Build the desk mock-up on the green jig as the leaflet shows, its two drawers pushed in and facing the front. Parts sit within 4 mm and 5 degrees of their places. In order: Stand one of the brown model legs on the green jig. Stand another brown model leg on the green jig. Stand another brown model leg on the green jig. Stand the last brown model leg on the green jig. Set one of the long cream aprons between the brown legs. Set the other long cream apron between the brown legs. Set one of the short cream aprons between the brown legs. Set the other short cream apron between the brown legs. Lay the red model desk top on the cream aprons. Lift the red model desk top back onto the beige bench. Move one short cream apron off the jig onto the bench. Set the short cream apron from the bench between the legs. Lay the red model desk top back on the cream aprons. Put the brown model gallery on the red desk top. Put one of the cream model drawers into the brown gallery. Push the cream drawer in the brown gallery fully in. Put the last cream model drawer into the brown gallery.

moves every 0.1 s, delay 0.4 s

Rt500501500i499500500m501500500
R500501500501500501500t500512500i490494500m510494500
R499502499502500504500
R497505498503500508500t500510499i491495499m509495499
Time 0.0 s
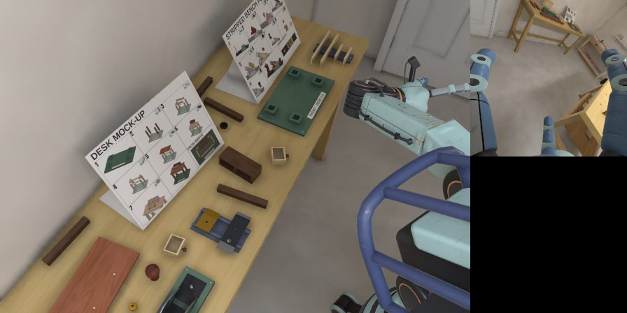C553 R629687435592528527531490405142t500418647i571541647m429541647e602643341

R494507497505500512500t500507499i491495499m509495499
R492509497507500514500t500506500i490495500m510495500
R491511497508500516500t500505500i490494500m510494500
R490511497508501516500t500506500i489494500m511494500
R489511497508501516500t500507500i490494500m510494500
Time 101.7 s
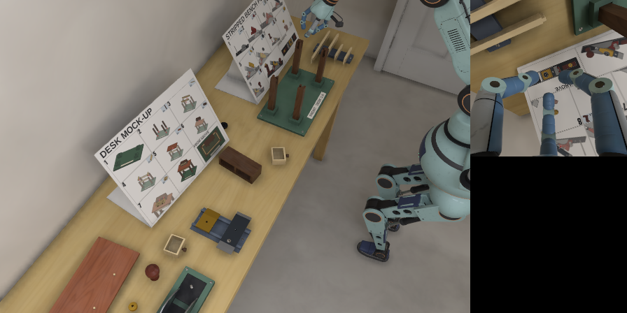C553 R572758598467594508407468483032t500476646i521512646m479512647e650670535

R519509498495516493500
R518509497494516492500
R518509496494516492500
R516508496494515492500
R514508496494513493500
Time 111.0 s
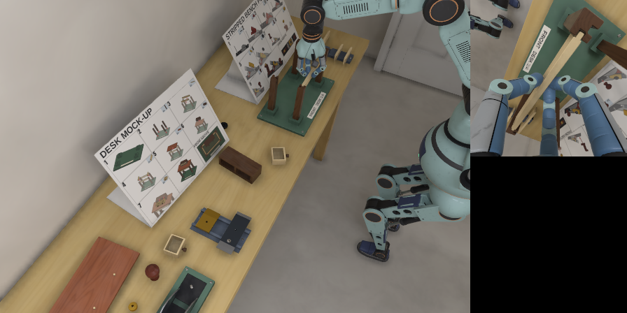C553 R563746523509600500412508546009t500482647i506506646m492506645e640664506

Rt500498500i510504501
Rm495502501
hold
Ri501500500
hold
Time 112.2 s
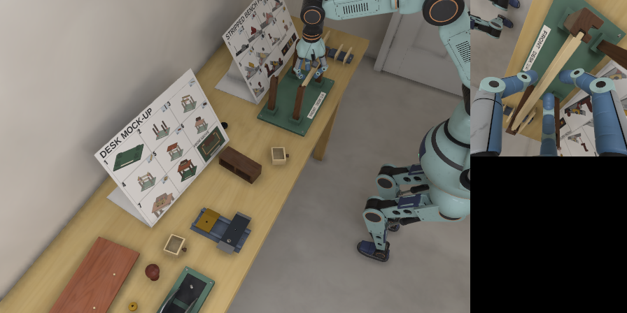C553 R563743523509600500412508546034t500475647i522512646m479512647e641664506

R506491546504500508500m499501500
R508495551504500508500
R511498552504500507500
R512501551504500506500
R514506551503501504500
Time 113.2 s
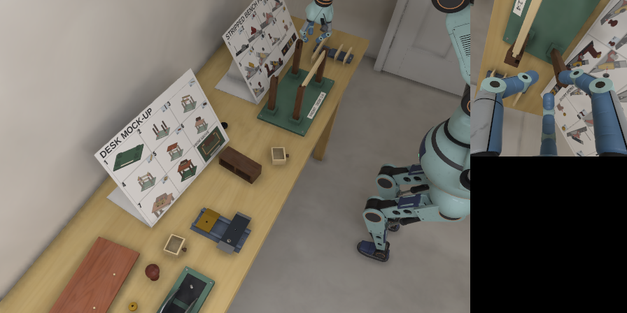C553 R569736564491599509412488546033t500476647i521512646m479512647e650661517

R513536537498500497500
R514538536497500497500
R515537532497500497500
R515535528497500497500
R512527521498500497500
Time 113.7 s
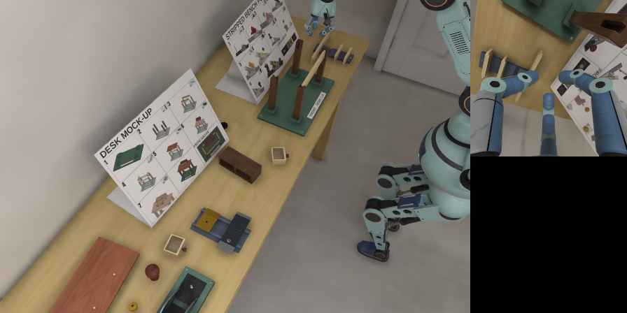C553 R577753589494600506412492547033t500476647i521512646m479512647e646670531

R508517512499500498500
R504507505
R501501501500500500500
hold
hold
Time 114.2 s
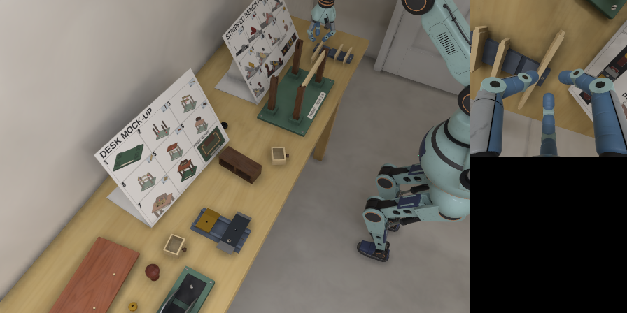C553 R584768602499600500412499547033t500476647i521512646m479512647e643682542

R499503500
R500508500500499500500
R500514499
R500520499
R500522500
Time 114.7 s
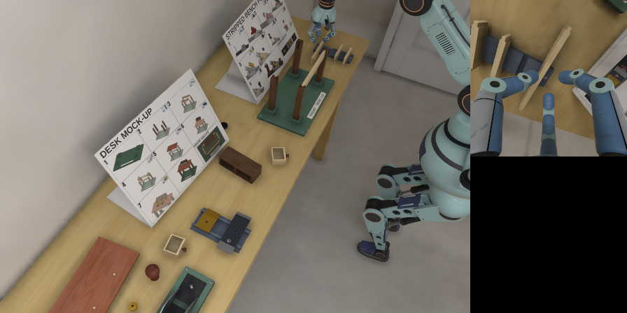C553 R584770602499600500412499547033t500476647i521512646m479512647e643682542

R500521500
R500516500
R500510500
R500504500
hold
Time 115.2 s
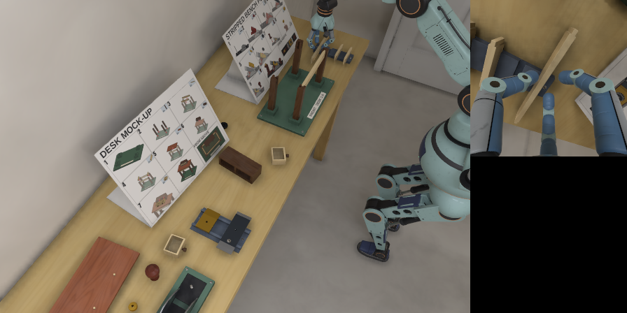C553 R584780602500600500411500546033t500476647i521512646m479512647e641686544

hold
Rt500505500i496498500m504497500
hold
Rt500505500i496497500m504497500
Rt500505500i496497500m505498500
Rt500505500i496497500m505498500
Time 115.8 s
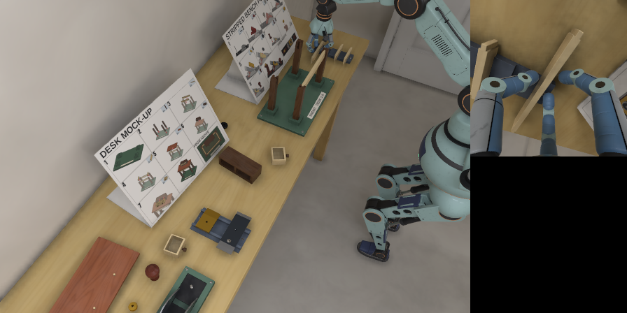C553 R584782602499600500411499546033t500476647i521512646m479512647e641687544

Rt500505500i496498500m505498500
Rt500501500i496498500m505497500
Ri495497500m505497500
Rm501499499
Ri495497499
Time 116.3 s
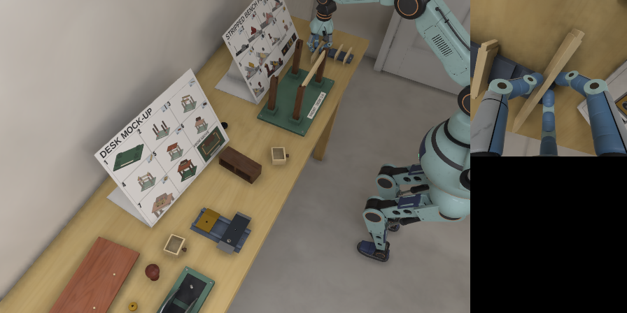C553 R584782602499600500411499546017t500484647i515508647m486509647e641687544

Rt500501499i495496499
Ri495496499m499500500
Ri495496499
Rt500506498i497497498m503498499
Rt500509496i494495495m507495496
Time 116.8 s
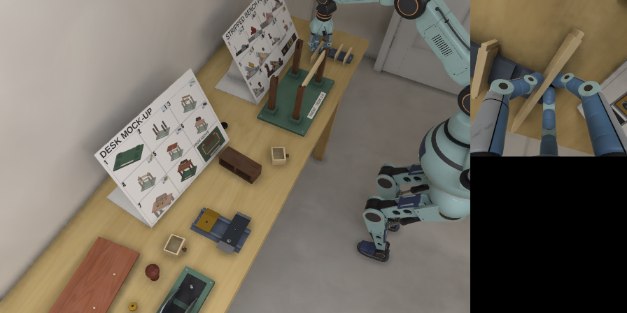C553 R584782602499600500411499546012t500483647i510507647m489507646e641687544

Rt500512495i491493493m510494494
hold
Ri493492495m506495497
R500500500t500509496i494492495m505495497
Ri494491495
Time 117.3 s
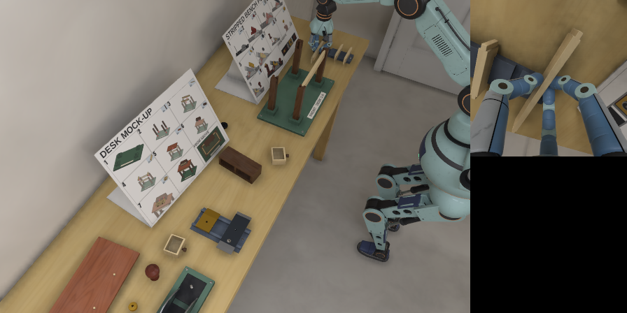C553 R584782602499600500411499546007t500484647i505505646m492506645e641687544

hold
R500499500
R500495500
R499488498
R497477494500499499500
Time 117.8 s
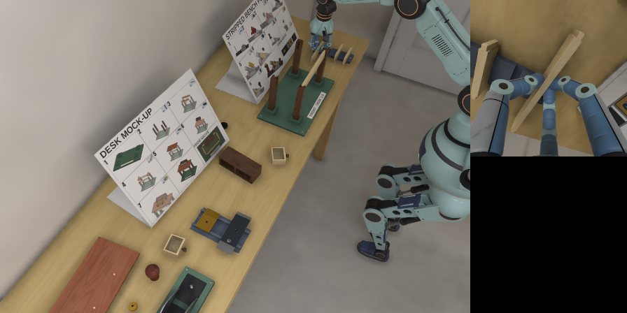C553 R585782602499600500411499546006t500484647i505505646m492506645e641687544

R494467488i495490495m504494497
R491460481500500498500i492493494m507495496
R489458476
R488457472500500498500
R488458471500500498500
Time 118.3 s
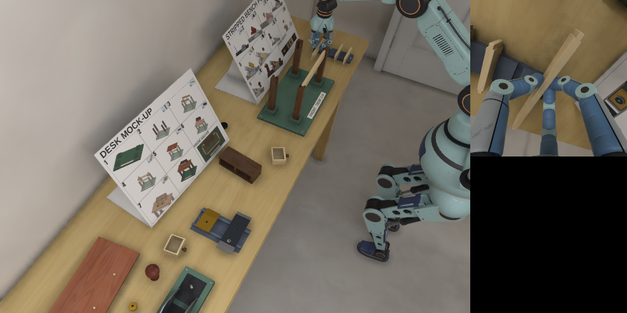C553 R584775600500600500411500546006t500484647i505505646m492506645e642682541

R487460470500500498500
R485462469500500498500
R482465467
R479469465501501499500
R474475464
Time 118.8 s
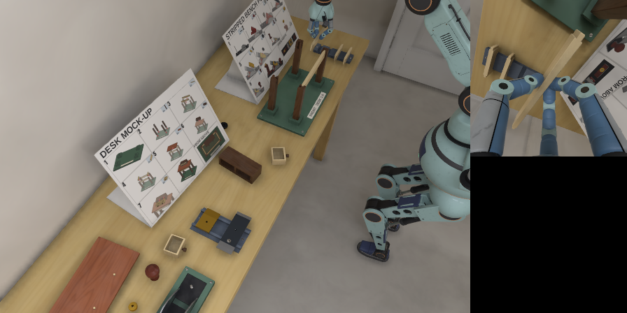C553 R578752586503600501411502546006t500484647i505505645m492506645e643673531

R470480463
R468487463
R466492462500500501500
R465497462
R465501462500500501500
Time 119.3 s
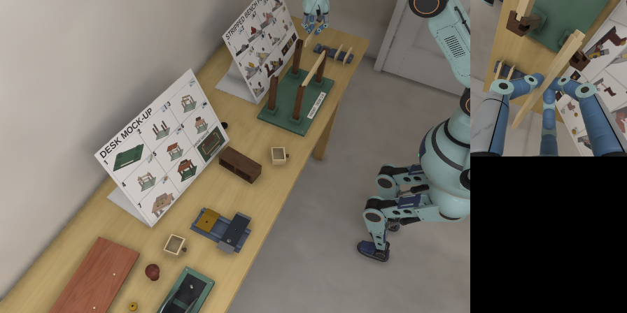C553 R565734565505600502412503547006t500484647i505505645m492505645e638672522

R467507462
R471511466
R479510476499500501500
R487507486
R494504494
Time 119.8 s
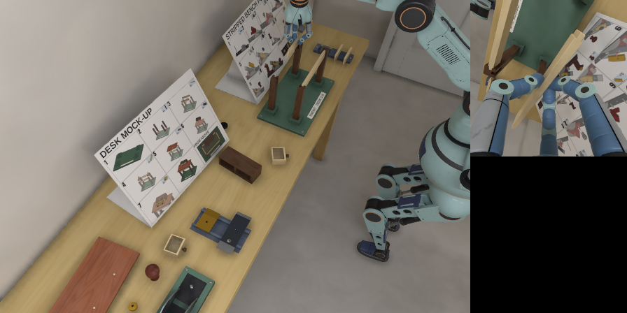C553 R548732545504600503412502547006t500484647i505505645m492505645e626682515

hold
R500500499
hold
hold
R501501499501499499500
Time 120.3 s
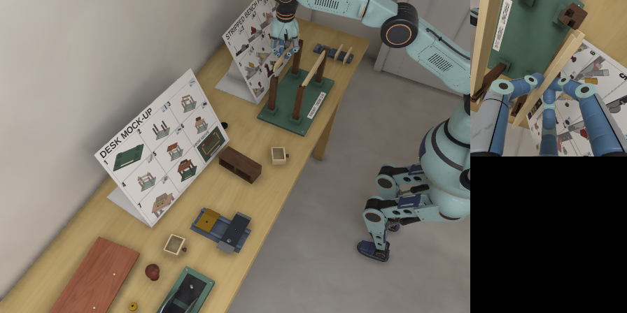C553 R540736536503600502412502547006t500484647i505505645m492505645e620689512

R503502498501499497500
R503502498501499496500
R502502498501499496500
R502502498501500497500
R501504499
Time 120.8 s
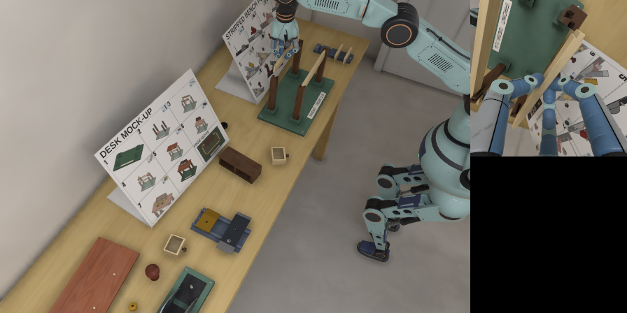C553 R540736535504600503411502546006t500484647i505505645m492505645e620689512

R500504498
R499503498
R499503499
R499504500
R500504500499500501500
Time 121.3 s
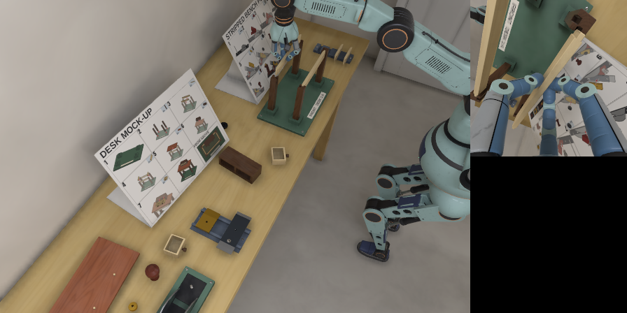C553 R541738534509599504411506546006t500484647i505505645m492505645e619692511

R501504501498500501500
hold
hold
hold
R500502500i493492495
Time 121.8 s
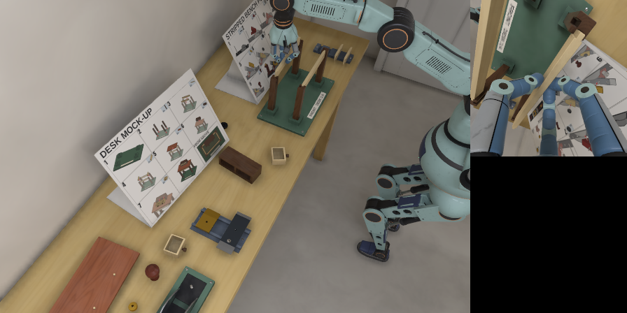C553 R541740534508600503411506546006t500484647i505505645m492505645e619690511

R500505500
R500508500
R500510500
R500509500
R500506500t500508497i495494496m505496497
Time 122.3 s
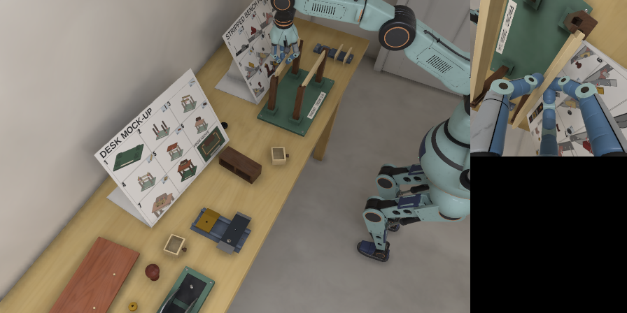C553 R541741534508600502411506546006t500484647i505505645m492505645e620690512

R500502500t500503499i498498499m502499499
Rt500499500i501501500m499501500
Rt500497500i503502500m497502500
Rt500495500i505502500m495502500
Rt500489499i516507500m489505501
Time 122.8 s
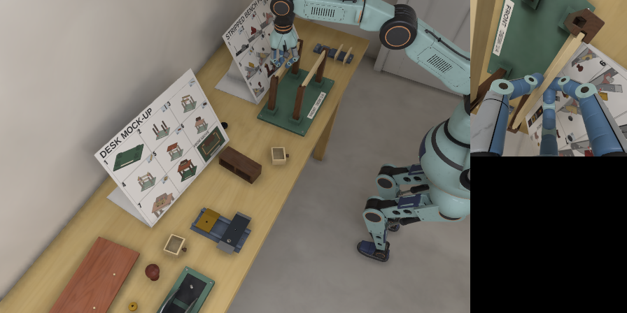C553 R541745534508600502411506546006t500484647i505505646m492505645e620689512

Rt500493499
Rt500497500i510504501m492504502
Rt500501500
hold
hold
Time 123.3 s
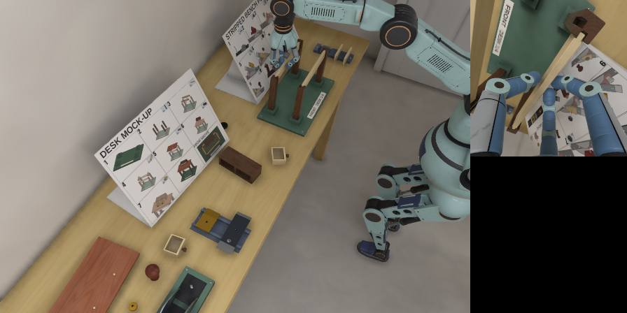C553 R541745534508600502411506546025t500475647i514510646m485509645e620689512

Rm499500500
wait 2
R500496500501500501500
R500491500502500502500t500501499i499499499m502499499
R502484502502500504500t500502500i500499500m501500500
R503478506503499507500
R508479516503499508500
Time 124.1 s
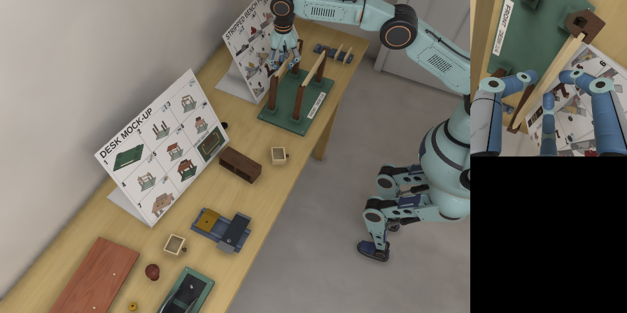C553 R541745534508600503411505546034t500474647i521513647m479512647e620689511

R514484527503500508500
R519490536503500507500
R523494540502499506500
R527497541502500506500
R530499539502500505500
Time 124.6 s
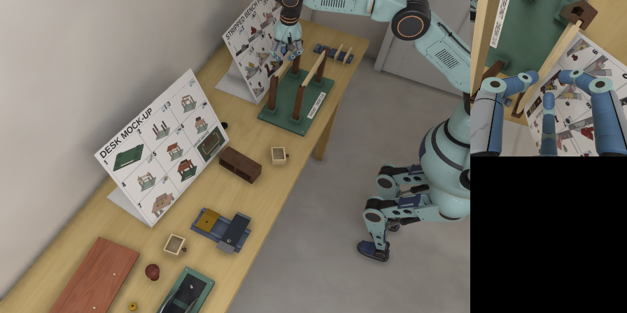C553 R543736539497600507411494545032t500476647i521512647m480512647e630675512

R533502537502500504500
R534505534501501503500
R536509532
R536513530
R536518527500501499500
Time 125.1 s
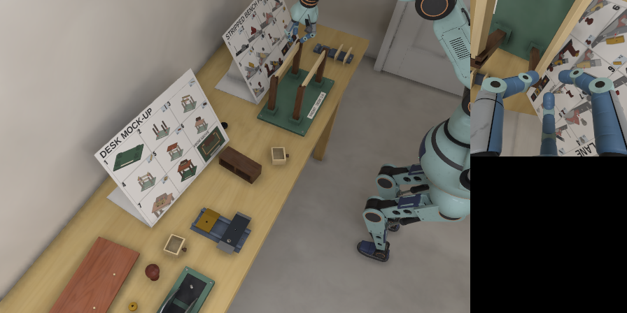C553 R557734561486598511412483544032t500476647i521512647m480512647e645664517

R536521524499501498500
R536524522499501498500
R536526520498500497500
R536527518497500496500
R536528517497501496500
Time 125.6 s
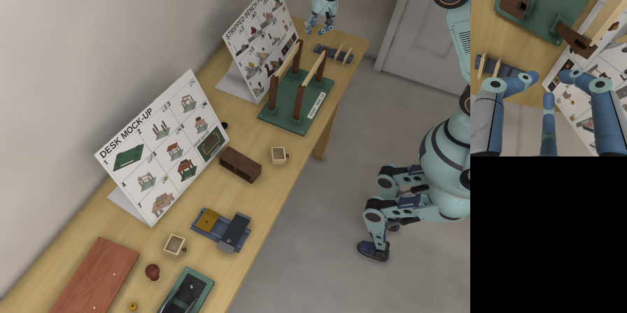C553 R576741578485598511413481545032t500476647i521512647m480512647e654659521

R537529515497500495500
R537528514497500495500
R536527513496500495500
R533525510496500495500
R524518507497500496500
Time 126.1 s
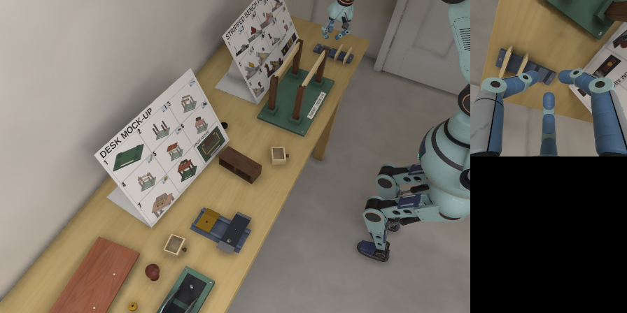C553 R596756589490599507412488547032t500476647i521512647m480512647e657660527

R514511504
R507505502500500498500
R502501500500500499500
hold
hold
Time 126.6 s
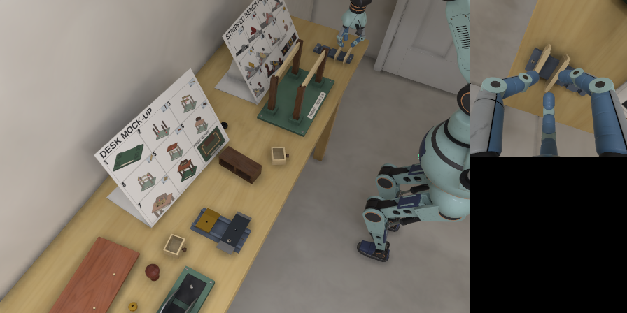C553 R613769594498600500412498547032t500476647i521512647m480512647e658663533

R500503500
R500508501
R501514501500499499500
R501519501
R501522500
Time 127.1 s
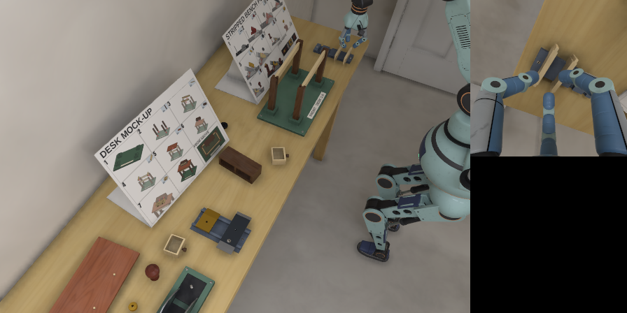C553 R614770594499600500412499547032t500476647i521512647m480512647e658663533

R500521500
R500515499
R500510500
R500504500
hold
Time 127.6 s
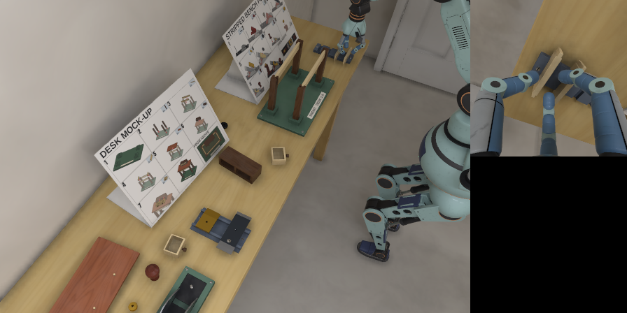C553 R614780595500600500411500546032t500476647i521512647m480512647e656667537

R500500500
Rt500505500i495498500m505497500
hold
Rt500505500i495498500m505497500
Rt500505500i495497500m505497500
Rt500505500i496497500m505497500
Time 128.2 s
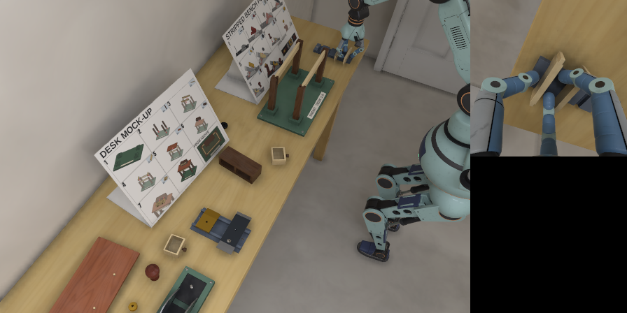C553 R614783595500600500411500546030t500477647i520511647m480512647e655668538

Rt500505500i495497500m505497500
Rt500500499i495497500
Rt500500499i495497499m500499499
Ri494496499
Rt500504499i497498498m504497498
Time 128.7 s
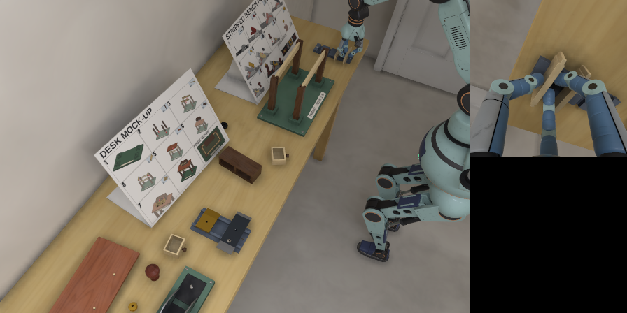C553 R614782595500600500411500546014t500485647i513508647m488508648e655668538

Rt500508497i495496497m509494496
Rt500511495i492494494m512492494
Rt500511495i493493495m509493495
Rm505493496
Rt500510496
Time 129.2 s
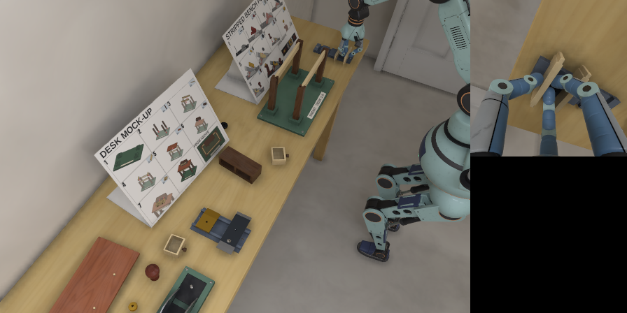C553 R614783595500600500411500546008t500484647i508506646m493506646e655668538

Ri495493496m504493497
hold
R500499500
R500495500
R499490500500501500500
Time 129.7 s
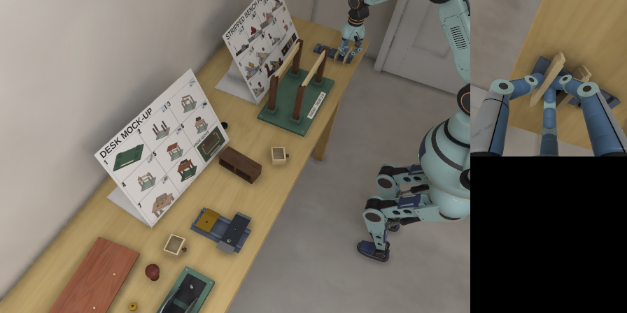C553 R614783595500600500411500546006t500484647i507506645m494506645e655668538

R497482498500504500500t500511495i496492496m503492497
R494477496500507500500t500510495i492494495m508494495
R489475494499511499500
R485477492499515499500
R483479491500517499500
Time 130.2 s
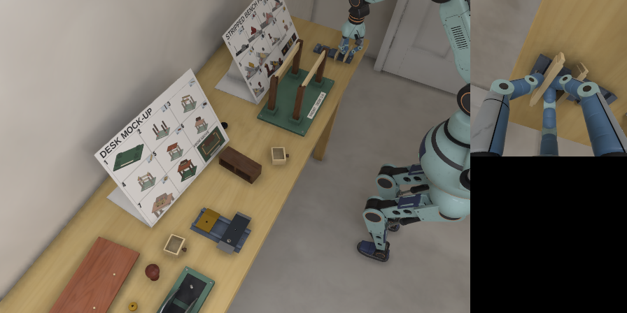C553 R614778594500600500413500548006t500484647i507505645m494505645e656666536

R483480491500518499500
R483480491499518499500
R482481491499518499500
R482481490500518499500
R483481490500517500500
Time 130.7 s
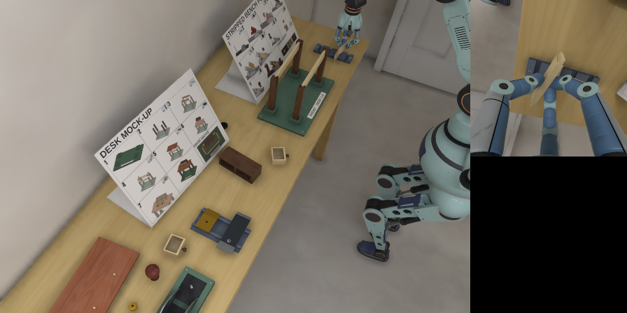C553 R606765590501600500429501571006t500485647i507506645m494506645e656664531

R483482490500517500500
R482482490500518499500
R483481489500517499500
R483481489500517500500m507493495
R483481489500518500500
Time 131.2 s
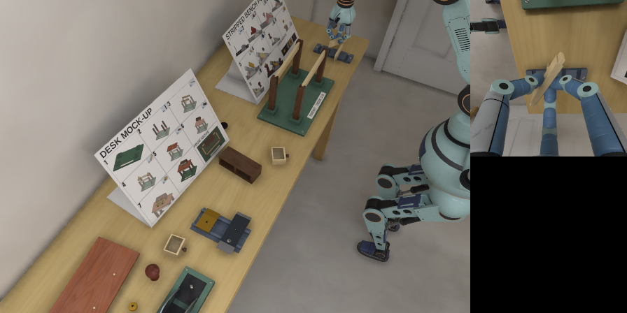C553 R597755584502600499457502590006t500485647i507506645m494506645e654663528

R483482488501518500500
R483483488501517500500
R483483487500517500500
R483484487500518500500
R482485486500518500500
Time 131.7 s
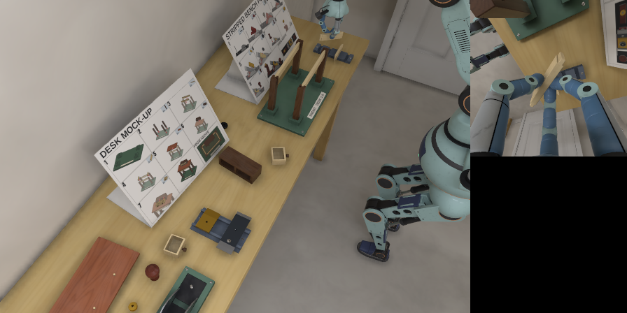C553 R587745578503600499489502599006t500485647i507506645m494506645e651663525

R481487484500518499500
R480491483500517499500
R479496481500517500500
R481500481499515500500
R486502485499511500500
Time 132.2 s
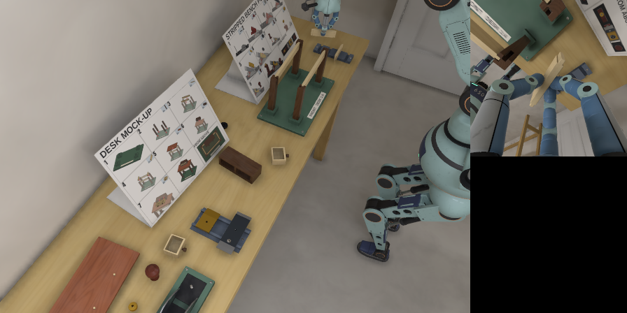C553 R578736570503600498523501597006t500485647i507506645m494506645e647665523

R491502490500507500500i493493495m506492495
R496501495
R499500499499501500500
R500500500
hold
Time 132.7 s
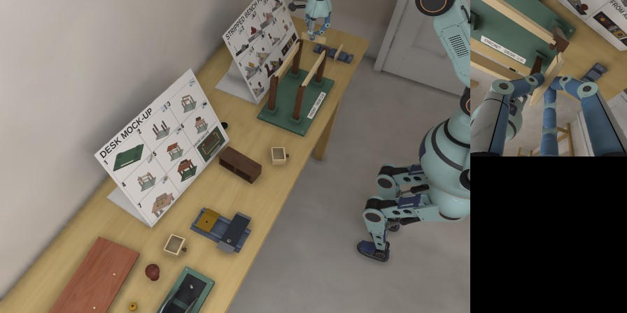C553 R569735561503600497546501589006t500484647i507506645m494506645e643667521

hold
R501501499499500501500
R503503499497500501500
R504504499497500501500
R503504500497500501500
R501503500
